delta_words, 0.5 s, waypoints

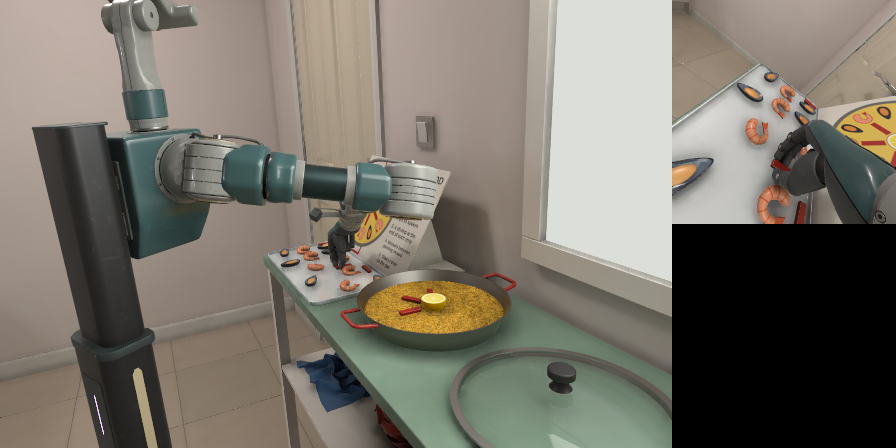R -23 456 1222, -1 100 0, -36 0 93, 10, tips 15 33 125, 24 58 125, 6 58 125, -10 40 66, -22 39 59. Base. Camera 475, -2 27 96, 100 7 0

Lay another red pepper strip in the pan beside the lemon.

R up 11 tipaway 0 close 10t501512497i499496498m500496498r500500494l501500496 B500500500
